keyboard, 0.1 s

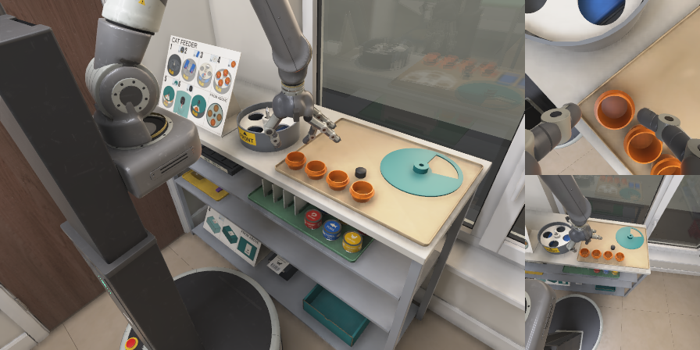R 41 555 842, -2 99 16, 100 1 7, 64, tips 0 -48 176, 30 124 157, 0 39 177, -30 124 157. Base. Camera 649, -6 63 78, 100 9 0

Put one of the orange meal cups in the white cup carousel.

> d3 f5 s5 q3 x1 thumb 0 -5 1 index 0 2 -2 middle 0 11 1 ring 0 2 -2
